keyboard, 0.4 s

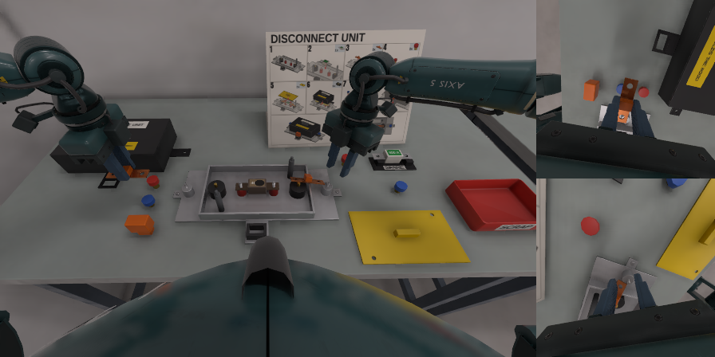R 164 386 360, -7 99 -13, 61 -6 -79, 30. L -296 344 313, 0 100 0, -1 0 100, 21. Base. Head 0 50. Camera 458, 0 77 64, 100 0 0

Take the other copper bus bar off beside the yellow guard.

R> a46 r10 w9 k4 q40 j13 L> x9
